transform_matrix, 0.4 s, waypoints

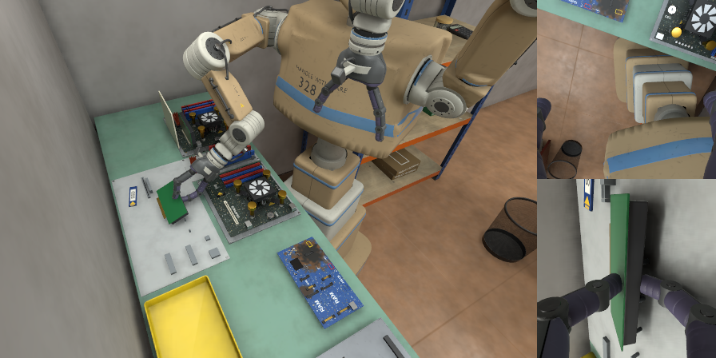R 501 -203 28, 74 -28 -61, -57 22 -79, 10, tips 0 -10 145, 0 16 145. L 279 154 352, 0 0 -100, 0 -100 0, 126, tips 0 75 146, 0 -74 147. Base. Camera 804 376 719, -55 -44 -71, -65 76 3
right matrix: -0.356 -0.569 0.741 0.501 -0.934 0.221 -0.280 -0.203 -0.005 -0.792 -0.611 0.028; gripper: 0.010; thumb: 0.000 -0.010 0.145; index: 0.000 0.016 0.145
left matrix: 1.000 -0.001 -0.001 0.279 -0.001 -1.000 0.001 0.154 -0.001 -0.001 -1.000 0.352; gripper: 0.126; thumb: 0.000 0.075 0.146; index: 0.000 -0.074 0.147
base: 0.000 0.000 0.000

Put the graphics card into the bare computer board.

right matrix: -0.356 -0.598 0.718 0.501 -0.934 0.229 -0.272 -0.202 -0.002 -0.768 -0.640 0.052; gripper: 0.000; thumb: 0.000 0.029 0.115; index: 0.000 -0.037 0.098
left matrix: 1.000 -0.001 -0.002 0.279 -0.001 -1.000 0.001 0.154 -0.002 -0.001 -1.000 0.352
